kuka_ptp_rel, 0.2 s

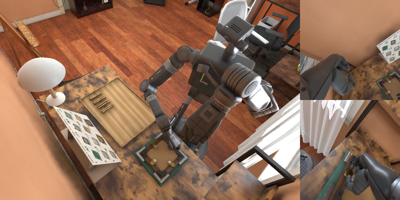R joints 35 26 -50 102 60 -71 -28, 394 -22 56, 0 0 -100, 18 98 0, 10, tips 17 29 107, 18 64 109, 6 44 65, -10 41 58, -21 40 53. L joints 121 -1 -56 33 65 -98 18, 580 34 621, 0 0 -100, -97 25 0, 6, tips 17 -32 106, 18 -62 108, 6 -43 74, -10 -41 66, -22 -39 59. Torso joints 320. Base. Camera 893 35 1145, -53 -27 -81, -56 82 8

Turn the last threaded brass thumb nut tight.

R: PTP_REL {A1 -6.84, A2 -2.12, A3 2.67, A4 6.47, A5 -20.04, A6 -1.74, A7 24.07}
R: GRIP(0.0)
R: SET_thumb({thumb_x 0.2, thumb_y 2.1, thumb_z -0.9})
R: SET_index({index_x 0.4, index_y -1.9, index_z -1.8})
R: SET_middle({middle_x 0.0, middle_y 0.5, middle_z -1.0})
R: SET_ring({ring_x 0.1, ring_y 0.9, ring_z -1.6})
L: PTP_REL {A1 -0.30, A2 0.20, A3 -0.02, A4 0.51, A5 -0.01, A6 0.00, A7 0.23}
L: GRIP(5.6)
SET_torso({t1 1.3})
